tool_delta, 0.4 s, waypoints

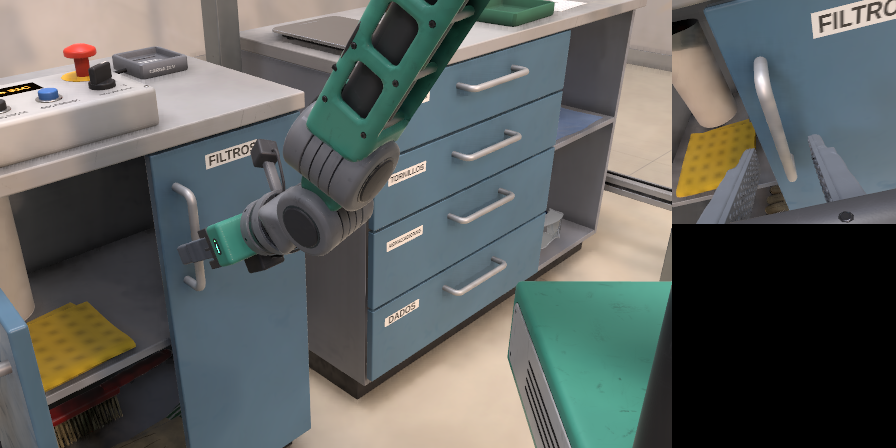R -169 438 794, -60 50 63, 72 0 69, 48. Camera 995, 0 46 89, 100 1 0

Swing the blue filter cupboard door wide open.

R514498523500500500476
